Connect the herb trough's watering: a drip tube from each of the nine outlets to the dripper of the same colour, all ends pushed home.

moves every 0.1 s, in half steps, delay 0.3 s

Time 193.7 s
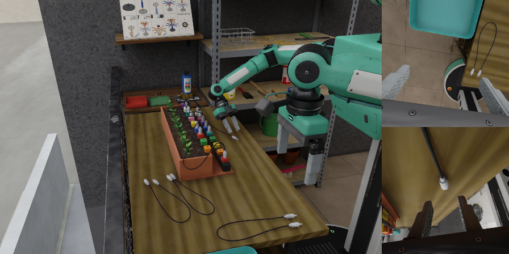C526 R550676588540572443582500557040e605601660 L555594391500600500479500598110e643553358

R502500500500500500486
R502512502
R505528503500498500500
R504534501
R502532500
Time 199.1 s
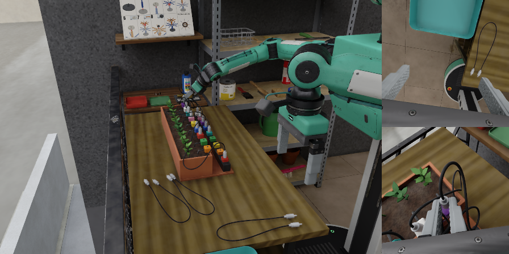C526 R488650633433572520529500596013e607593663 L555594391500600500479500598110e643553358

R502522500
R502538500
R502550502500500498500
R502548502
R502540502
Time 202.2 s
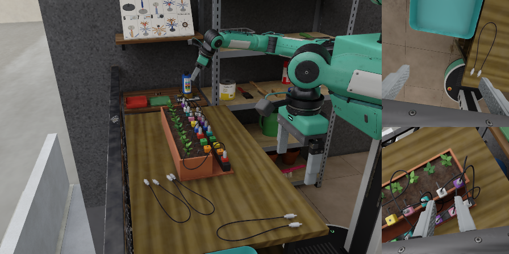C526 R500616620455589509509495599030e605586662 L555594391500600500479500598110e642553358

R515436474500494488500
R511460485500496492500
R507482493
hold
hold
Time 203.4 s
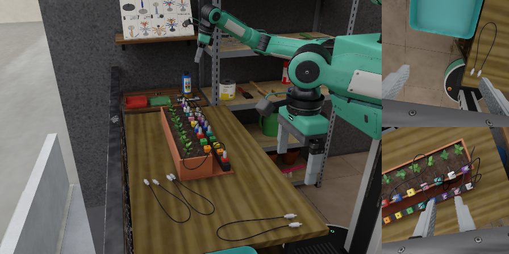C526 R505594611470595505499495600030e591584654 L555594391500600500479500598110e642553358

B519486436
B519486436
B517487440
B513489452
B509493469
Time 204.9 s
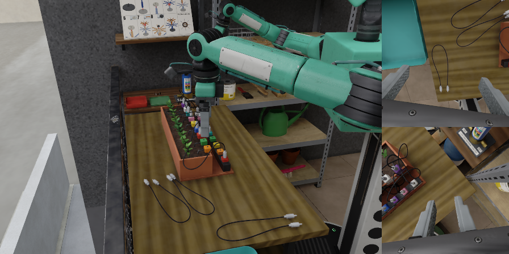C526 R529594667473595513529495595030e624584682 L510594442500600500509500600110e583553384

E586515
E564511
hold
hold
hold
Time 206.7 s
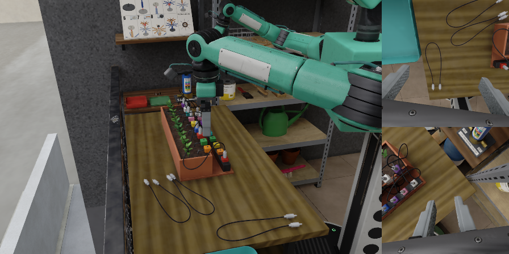C526 R529594667472595513529495595030e624584682 L510594445501600506502494600110e583553385

L506496548521470490500e491496509
L508494552523466486500e491496509
L508490556525462482500e491498509
L507488560527458480500e491498509
L507484564528454476500e489500509
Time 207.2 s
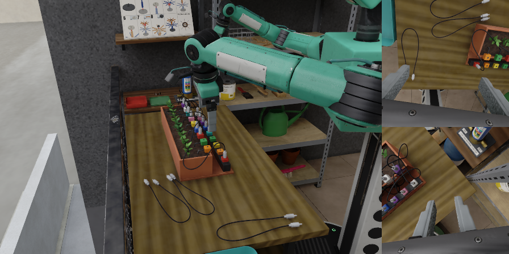C526 R529594667473595513529495595030e624584682 L511594457505597523477479595110e582552386

L505478566528452472500e487498511
L505474568529448466500e489496511
L503470568531446460500e489496511
L499462568531444454500e487496513
L495458569532444447500e485498513
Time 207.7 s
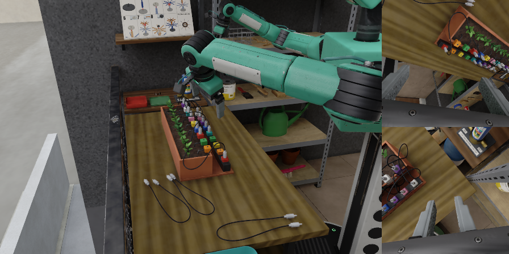C526 R529594667472595513529495595030e624584682 L512590473511587549436469570110e580551388

L491454567532442443500e485500513
L487448563531442435500e487498513
L483444561533442429500e485498515
L476442556532444423500e485498515
L468442551532444417500e485502513
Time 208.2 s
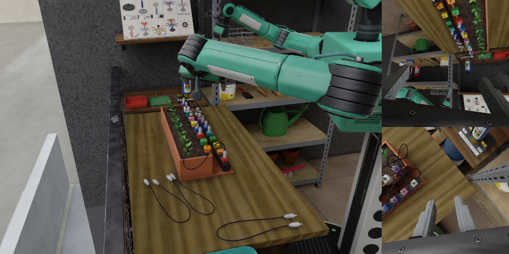C526 R529594667473595513529495595030e624584682 L511580492513563577402496521110e577550390

L461440543533446411500e485502513
L455442536535448407500e485498515
L450446528537452403500e485496517
L444450522538454399500
L437454515540458395500
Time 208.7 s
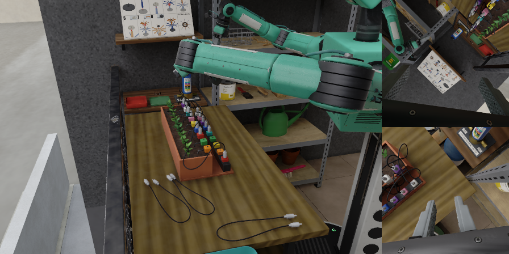C526 R529594667472595513529495595030e624584682 L502565505503530595426565483110e574549394

L432464507542460393500
L430472499544462392500
L427480493548464390500
L429490489550468390500e485494519
L429502485552470392500e486492521
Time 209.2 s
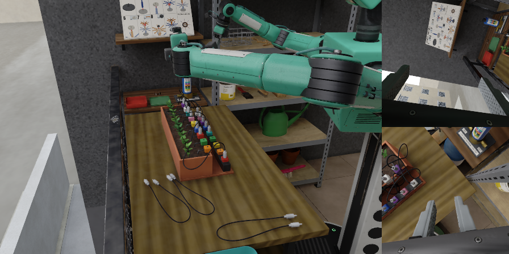C526 R529594667472595513529495595030e624584682 L485554510478502598516599501110e571548397

L430510481554470392500
L434522479556470393500
L442530476558470397500
L448540474559470399500
L454546475561470401500
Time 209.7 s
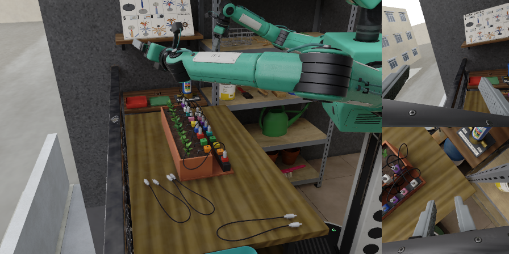C526 R529594667472595513529495595030e624584682 L466554507449496586581530550110e568547401

L460550477559468403500
L468556478559468407500
L478558480557466411500
L487562483556466416500e487504515
L493562485556466420500e487496519
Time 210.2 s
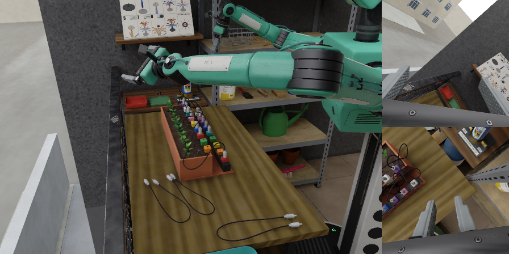C526 R529594667472595513529495595030e624584682 L452566501429511569546433559110e565546405

L499560488552464424500e489496519
L507560491551464426500e489500517
L514556495547466430500e489498517
L518554497543466433500e489502515
L520550498539466437500e489506513
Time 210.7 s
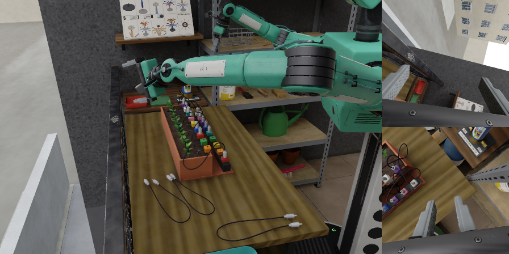C526 R529594667473595513529495595030e624584682 L449582498426535557469407517110e563546408

L522546500536468441500e489506513
L522540500532470447500e491504513
L524536502528470450500
L524530502527472454500
L524524502523476460500
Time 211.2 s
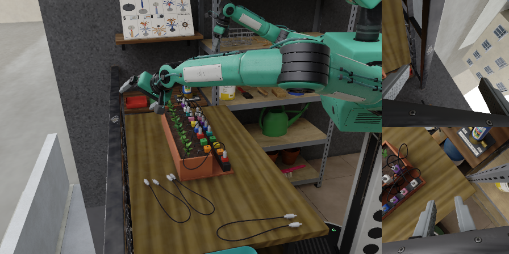C526 R529594667472595513529495595030e624584682 L453596498436556553425441471110e561545411

L522524502519478464500
L520518504516480469500
L518514505514484473500
L516510503510486477500
L514510501509490483500
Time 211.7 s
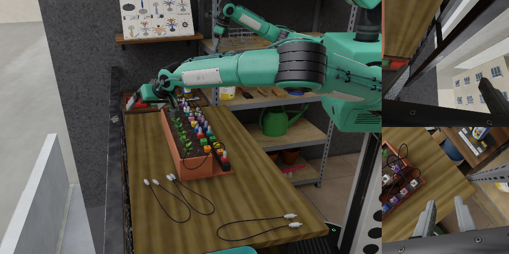C526 R529594667472595513529495595030e624584682 L459604499447567552420481443110e560545413

L512504501505492490500
L508504499504496494500
L504498500502498496500
hold
hold
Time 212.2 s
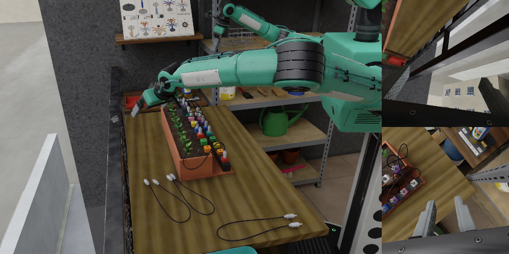C526 R529594667472595513529495595030e624584682 L462607500453571552425499434110e560545414

hold
hold
hold
L504498494
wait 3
L504528498500500502460
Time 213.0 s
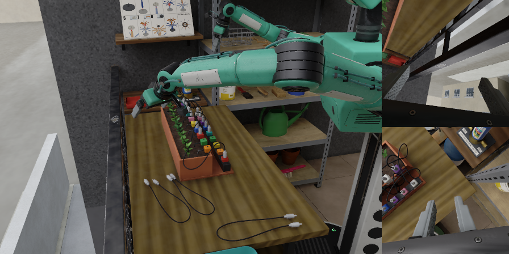C526 R529594667472595513529495595030e624584682 L462607500454571553425500434110e560545414

L504560498500500502460e485526507
L502592496500500500460e479540510
L500604498502500500474e477550510
L502614498
L504614498
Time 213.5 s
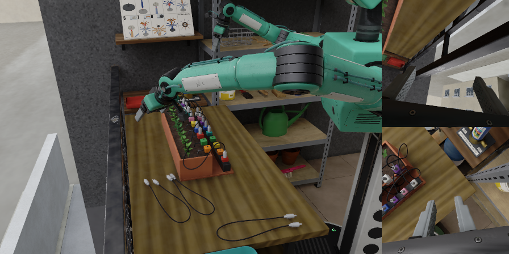C526 R529594667472595513529495595030e624584682 L462613499453571552425500434080e559548414

R504496498 L504612498
L504612498
L504612498
L504612498
L502604496
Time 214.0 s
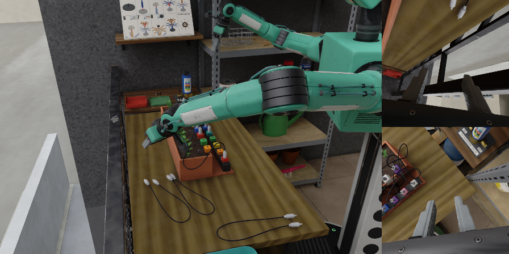C526 R529594667473595513529495595030e624584682 L462642499454571553425500434054e553562416

L502592496
L504568498e493554517
L504542500e495534514
L502514500e498522506
Le500514502
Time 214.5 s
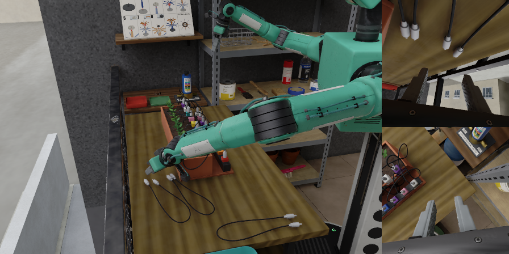C526 R529594667472595513529495595030e624584682 L462670499454571553425500434054e550582419

hold
hold
hold
hold
hold
